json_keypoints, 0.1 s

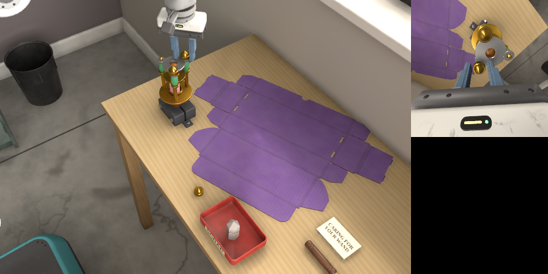R 734 -2 202, 1 0 -100, -67 74 -1, 31. Camera 292 -730 926, 36 51 -78, 82 -58 -1
{"arm": {"points": [732.6, -1.8, 322.1, 751.0, -20.6, 202.2, 716.6, 17.5, 201.9]}}

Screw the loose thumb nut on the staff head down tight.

{"arm": {"points": [732.7, -1.4, 321.7, 761.8, -10.5, 202.0, 706.2, 7.5, 201.4]}}
